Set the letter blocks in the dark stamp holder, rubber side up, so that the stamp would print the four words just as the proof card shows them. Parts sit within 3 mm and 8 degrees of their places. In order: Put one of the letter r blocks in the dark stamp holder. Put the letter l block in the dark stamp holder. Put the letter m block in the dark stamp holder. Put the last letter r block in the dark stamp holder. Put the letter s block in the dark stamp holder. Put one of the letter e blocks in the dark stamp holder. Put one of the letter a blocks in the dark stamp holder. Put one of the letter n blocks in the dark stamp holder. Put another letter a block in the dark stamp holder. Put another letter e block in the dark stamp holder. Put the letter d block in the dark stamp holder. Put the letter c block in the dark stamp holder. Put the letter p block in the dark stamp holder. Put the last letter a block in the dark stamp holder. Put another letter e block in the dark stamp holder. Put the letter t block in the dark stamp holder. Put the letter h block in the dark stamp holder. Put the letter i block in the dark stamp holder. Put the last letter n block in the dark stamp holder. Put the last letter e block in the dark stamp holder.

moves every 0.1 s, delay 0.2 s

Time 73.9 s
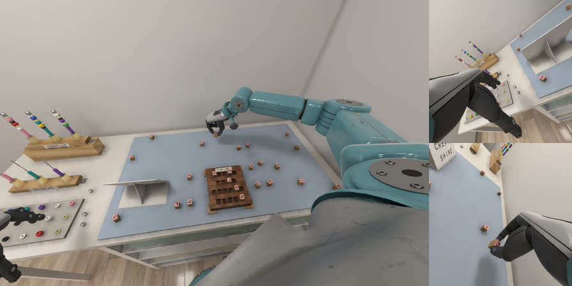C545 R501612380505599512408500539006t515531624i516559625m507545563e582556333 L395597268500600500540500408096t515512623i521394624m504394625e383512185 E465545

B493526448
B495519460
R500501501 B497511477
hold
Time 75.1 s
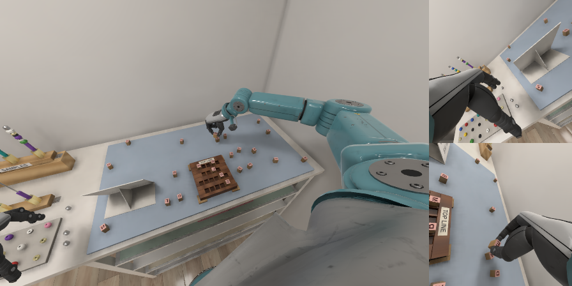C545 R501612378506599512410500543006t515531624i516559625m507545563e583557330 L395597268500600500540500408096t515512623i521394624m504394625e381512187 E465545

R489505460500527500500
R488505457500530500500
R489504459500530500500
R490504464500527500500
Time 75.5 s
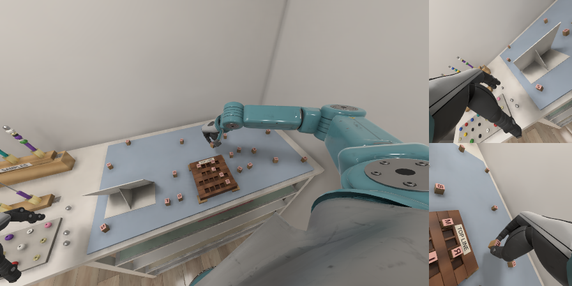C545 R497614363510599509430501571006t515531624i516559625m507545563e583560329 L395597268500600500540500408096t515512623i521394624m504394625e381512187 E465545

R492504472500520499500
R495504480500514499500
R497505487500509500500
R499505493500505500500
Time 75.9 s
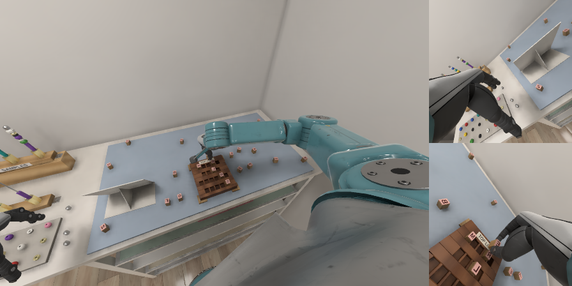C545 R493616349513599506459500591006t515531624i516559625m507545563e572568331 L395597268500600500540500408096t515512623i521394624m504394625e381512187 E465545

R500504498
R500503500
hold
hold
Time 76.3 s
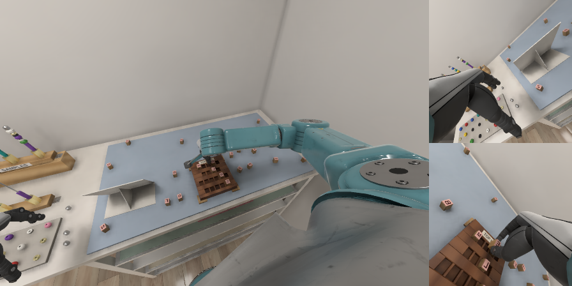C545 R493618346513599505465500594006t515531624i516559625m507545563e568571330 L395597268500600500540500408096t515512623i521394624m504394625e381512187 E465545

hold
R500504501
R501508502
R501509501
R500509500500501500500
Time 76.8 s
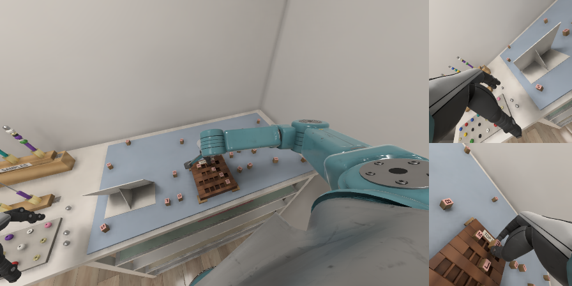C545 R493619346513599505465500594006t515531624i516559625m507545563e568572330 L395597268500600500540500408096t515512623i521394624m504394625e381512187 E465545

R499508500
R500507500e500499500
R500507500
R500506500
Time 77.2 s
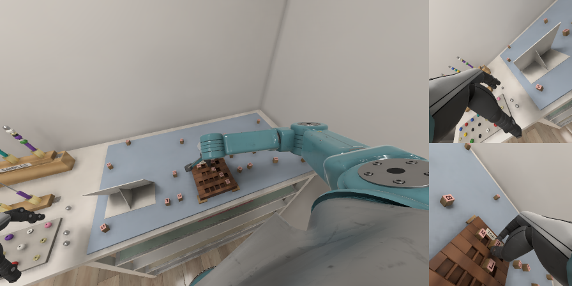C545 R493623346513599505466500594006t515531624i516559625m507545563e568573329 L395597268500600500540500408096t515512623i521394624m504394625e381512187 E465545

R500505500
hold
hold
Rt502512497i502490497
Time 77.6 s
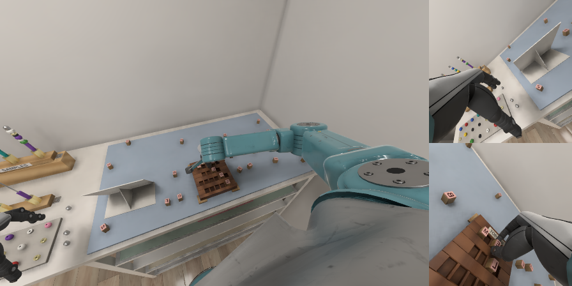C545 R493625347513599505466500594006t515531624i516559625m507545563e568574329 L395597269500600500540500408096t515512623i521394624m504394625e381512187 E465545

Rt500504499i500496499
Rt500499500i500501500
Rt500498500
Rt500498500i500501500
Rt500498500i500502500
Rt500498500i499503500
hold
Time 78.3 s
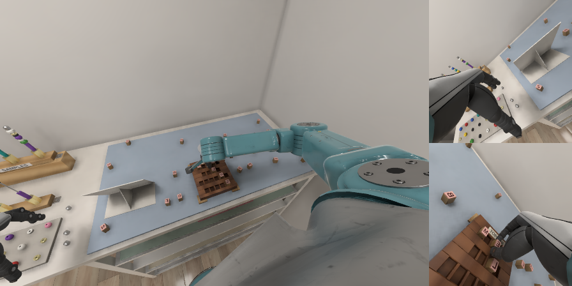C545 R493625347513599505466500594009t515529624i516561625m507545563e568574329 L395597269500600500540500408096t515512623i521394624m504394625e381512187 E465545

Rt500501500i500501500
Rt500501500
R500498500
R500492500
R500484500500499500500i500502500m500499503
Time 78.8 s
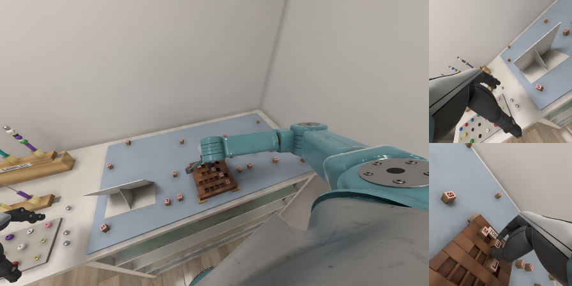C545 R493625347513599505466500594011t515528624i515563625m507545563e569574329 L395597269500600500540500408096t515512623i521394624m504394625e381512187 E465545

R502477499499496501500m500499504
R505472498499492502500m499499508
R508465495498486504500t500499500
R510460494497481505500
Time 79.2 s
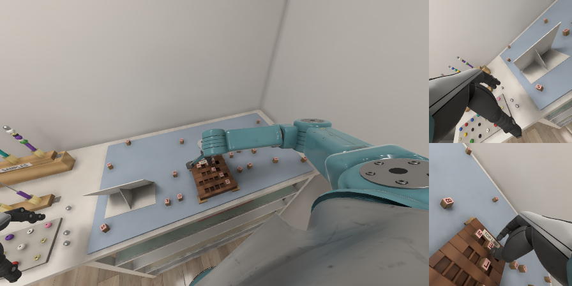C545 R494618346512599505462500592011t515528624i515565625m507544566e570571330 L395597269500600500540500408096t515512623i521394624m504394625e381512187 E465545

R512464494496478505500m500500502
R511472494496478505500m500500502
R509480495496483504500m500500502
R506486497497489503500m500500502
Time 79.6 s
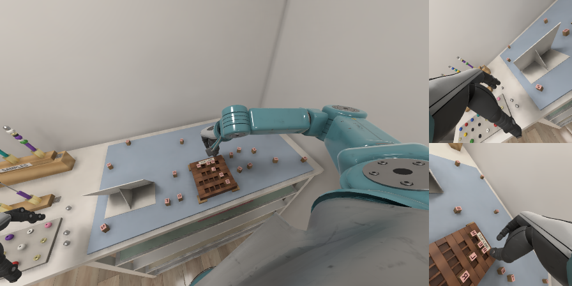C545 R498602344504600503437500578012t515528624i516565626m506543571e583560329 L395597269500600500540500408096t515512623i521394624m504394625e381512187 E465545

R502493499498495502500m500500502
hold
R500500500500500500500
hold
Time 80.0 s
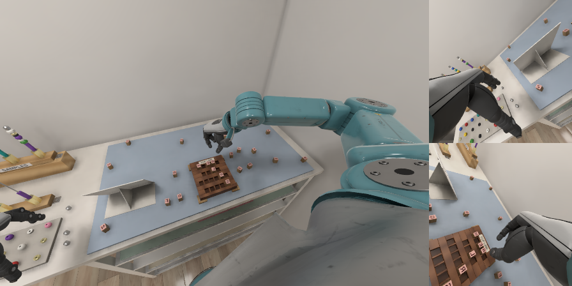C545 R500597342500600500427500568012t515528624i516565626m506543574e591554326 L395597269500600500540500408096t515512623i521394624m504394625e381512187 E465545

B500500501
B502500508
B505502520
B509504534
B512505546
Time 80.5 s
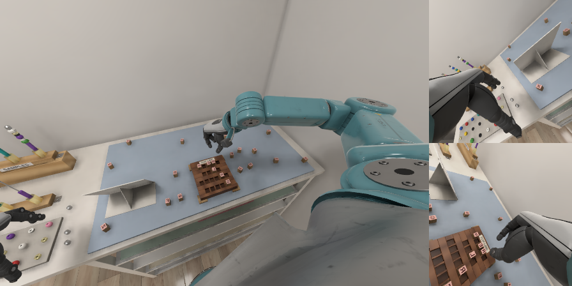C545 R500597342500600500427500568012t515528624i516565626m506543574e591554326 L395597269499600500540500408096t515512623i521394624m504394625e381512187 E465545

B514505557
B515506564
B517507569
B517508570
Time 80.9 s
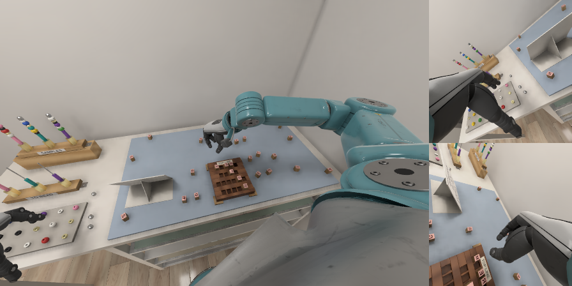C545 R500597342500600500427500568012t515528624i516565626m506543574e591554326 L395597268500600500540500408096t515512623i521394624m504394625e381512187 E465545

B517508569
B516507565
B514506557
B511505547
